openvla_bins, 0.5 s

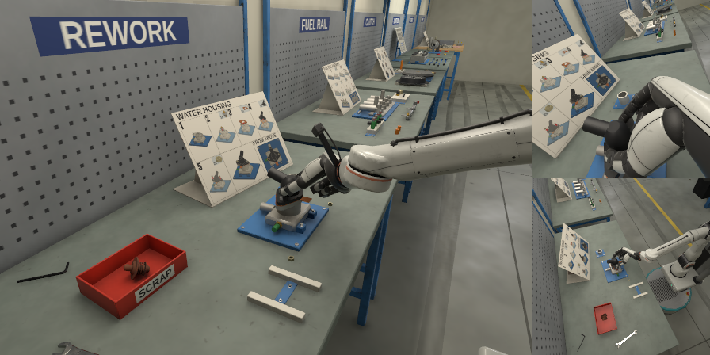R 67 19 892, -69 41 59, 47 -37 80, 33, tips 21 29 176, 21 104 178, 9 62 103, -14 58 90, -31 56 80. Base. Camera 1396, 0 -90 -43

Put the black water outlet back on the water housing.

142 116 115 128 128 128 84 128 126 128 128 128 127 128 128 129 128 127 130 128 128 132 128 128 128
